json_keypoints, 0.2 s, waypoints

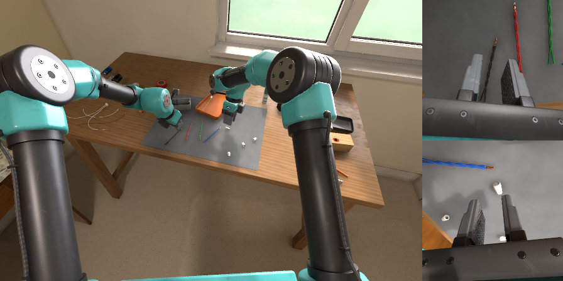R 716 -116 61, -12 13 -98, 86 -49 -17, 26. L 703 116 60, 32 -20 -93, -54 -84 -1, 28. Camera 48 -4 696, 66 -3 -75, -5 -100 0
{"right": {"points": [730.5, -131.4, 179.5, 696.0, -104.7, 65.3, 735.4, -127.0, 57.5]}, "left": {"points": [664.0, 140.2, 171.4, 689.8, 96.1, 60.2, 715.7, 136.9, 60.5]}}

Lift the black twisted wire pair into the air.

{"right": {"points": [722.4, -120.6, 171.4, 696.7, -106.6, 52.8, 738.5, -125.4, 50.4]}, "left": {"points": [664.0, 140.3, 171.4, 689.8, 96.1, 60.2, 715.8, 136.9, 60.5]}}
